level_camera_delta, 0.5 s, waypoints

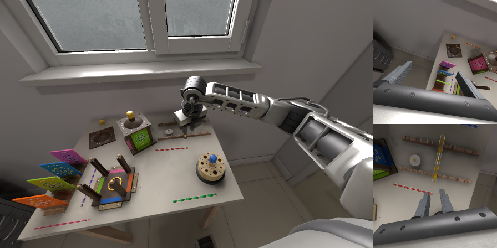R 8 371 366, -8 97 22, 84 -5 54, 25. L -495 217 151, -17 77 61, 96 0 27, 110. Base. Camera 473, 0 68 73, 100 0 0

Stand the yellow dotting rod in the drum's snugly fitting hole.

R479536583536544520500 L500500500
